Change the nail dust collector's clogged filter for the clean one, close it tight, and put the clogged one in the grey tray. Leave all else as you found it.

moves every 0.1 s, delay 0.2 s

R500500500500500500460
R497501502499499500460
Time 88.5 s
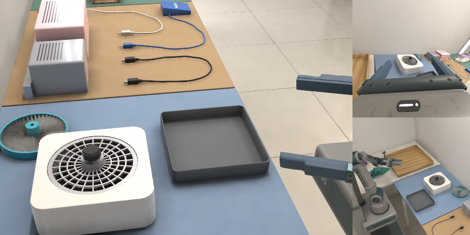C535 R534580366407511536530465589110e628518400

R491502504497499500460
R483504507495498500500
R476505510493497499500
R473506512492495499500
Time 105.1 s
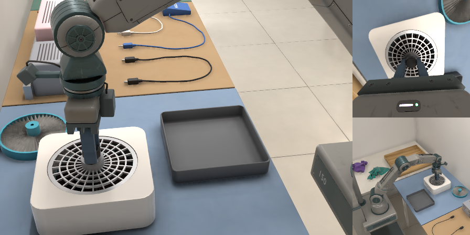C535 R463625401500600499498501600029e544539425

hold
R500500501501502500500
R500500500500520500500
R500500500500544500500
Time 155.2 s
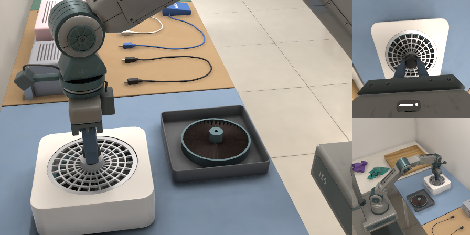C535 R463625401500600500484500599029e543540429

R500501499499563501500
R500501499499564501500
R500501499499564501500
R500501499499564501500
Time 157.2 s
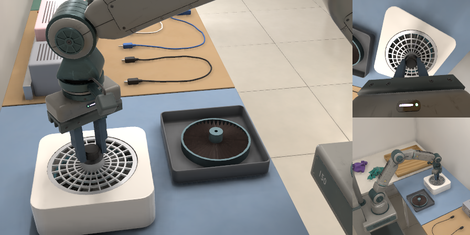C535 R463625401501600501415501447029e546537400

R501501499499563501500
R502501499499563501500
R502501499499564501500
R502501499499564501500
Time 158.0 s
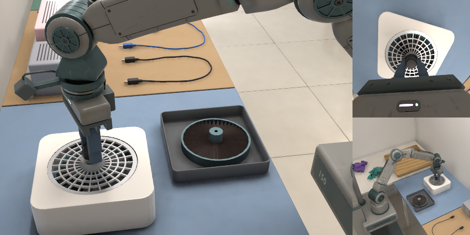C535 R463625401500600500463500593029e546541388

R502501499499517500500
hold
hold
R502501499500500500515
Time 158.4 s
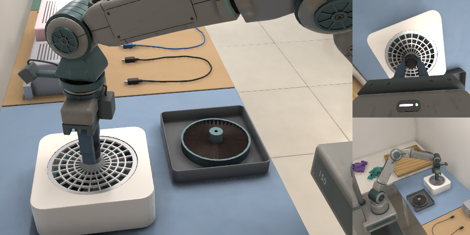C535 R463625401500600500509500600029e546543384

hold
hold
hold
R499499500499496500500
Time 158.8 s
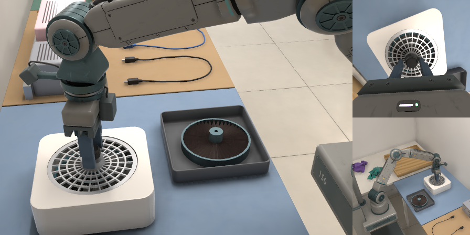C535 R463626401500600501509499600044e547543383

R499500500500475500500
R500500501500452500500
R500500500501438500500
R500499500501436500500
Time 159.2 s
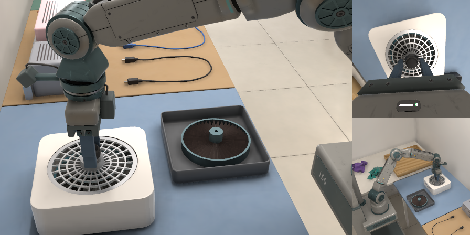C535 R463626401500600500477500597044e547542386

R500499500501435500500
R500500501501435499500
R500500501501435499500
R499500500500436500500
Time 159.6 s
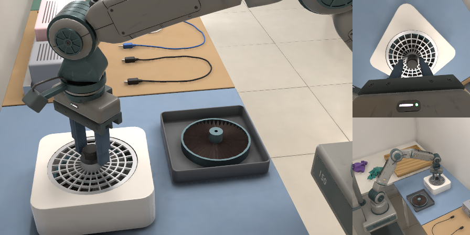C535 R463625401500600500415500552044e547539391

R500499500500436500500
R500499500501435500500
R500500500501435500500
R500501500501435499500
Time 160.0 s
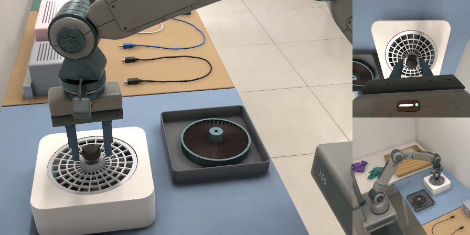C535 R463625401500600500406500467044e547538398

R500500501501436499500
R500500500501436500500
R500499500500435500500
R500500500501435500500
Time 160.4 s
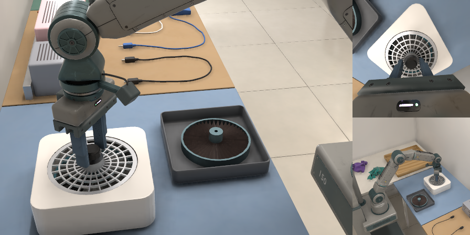C535 R463626401500600500467500405044e546537404

R499500500501435500500
R500500500501436500500
R500500501501436500500
R500500500501435499500
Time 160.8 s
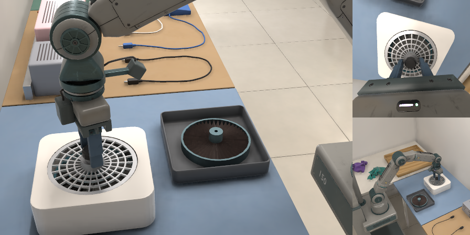C535 R463625401500600500554500416044e546536410

R500500500501435499500
R500500500501435500500
R500500501501436500500
R500500500501436500500
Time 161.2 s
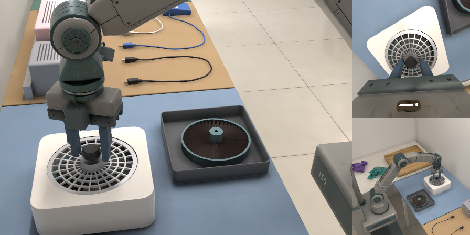C535 R463625401500600500599500490044e545537416

R500500500501436500500
R500500500501435500500
R500500500501435499500
R500501500501439499500
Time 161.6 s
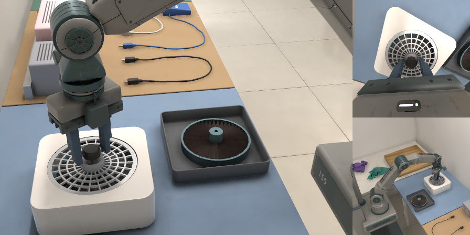C535 R463625401500600500570500571044e544538422

R500500500500460500500
hold
hold
hold
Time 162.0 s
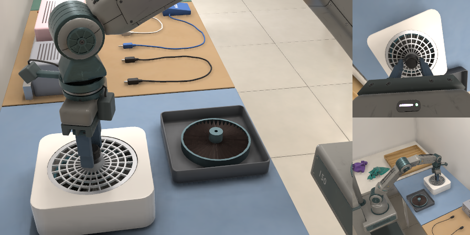C535 R463625401500600500509500600044e543540428

hold
R500500500500500500460
R500500500500500500460
R500500499500500500471
hold
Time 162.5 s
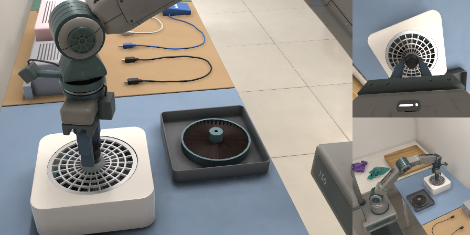C535 R463625401500600500509500600029e543540428

R500500500500513500500
R500500500499537500500
R500500500499556500500
R500500500499564500500
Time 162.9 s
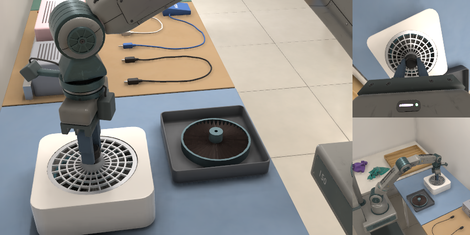C535 R463625401500600500520500598029e543540428

R500500499498565501500
R500500499498565501500
R500500499498565501500
R500500500499565501500
